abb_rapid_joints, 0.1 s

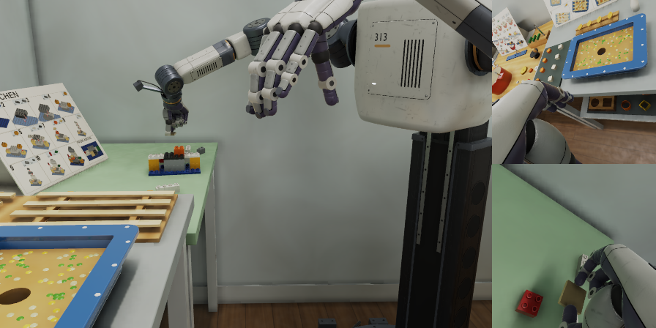R joints 36 96 -61 82 63 -82 125, 304 -761 853, 5 -5 -100, -62 -78 1, 16, tips 17 25 107, 17 67 108, 6 46 62, -10 43 56, -22 42 51. L joints 75 38 -45 104 53 -103 45, 592 199 1085, 0 0 -100, -100 0 0, 96, tips 15 12 123, 21 -106 124, 4 -106 125, -13 -107 122, -28 -104 102. Torso joints 649. Base. Camera 941 592 1150, -55 -79 -26, -82 58 -1
T_ROB_R: MoveAbsJ [36.4,96.0,-61.2,81.7,62.9,-81.9,125.2], vmax, fine, tool0;
T_ROB_R: g_MoveTo 16.3;
T_ROB_R: Set_thumb [17.0,25.0,106.8];
T_ROB_R: Set_index [17.2,67.0,108.1];
T_ROB_R: Set_middle [6.1,45.6,62.4];
T_ROB_R: Set_ring [-10.4,43.2,55.5];
T_ROB_R: Set_little [-22.1,42.1,50.6];
T_ROB_L: MoveAbsJ [74.7,38.4,-45.1,104.0,53.4,-103.4,45.1], vmax, fine, tool0;
T_ROB_L: g_MoveTo 96.0;
T_ROB_L: Set_thumb [15.0,12.0,123.1];
T_ROB_L: Set_index [21.1,-105.6,124.2];
T_ROB_L: Set_middle [4.0,-106.2,125.3];
T_ROB_L: Set_ring [-12.6,-106.9,121.5];
T_ROB_L: Set_little [-28.1,-104.4,102.2];
Set_torso [648.8];
Set_base [0.0,0.0,0.0];

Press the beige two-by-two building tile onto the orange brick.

T_ROB_R: MoveAbsJ [36.1,99.3,-61.0,95.6,60.6,-82.8,131.6], vmax, fine, tool0;
T_ROB_R: g_MoveTo 0.9;
T_ROB_R: Set_thumb [16.9,30.2,104.5];
T_ROB_R: Set_index [18.3,59.5,104.8];
T_ROB_R: Set_ring [-10.6,43.5,55.4];
T_ROB_R: Set_little [-21.7,42.1,50.5];
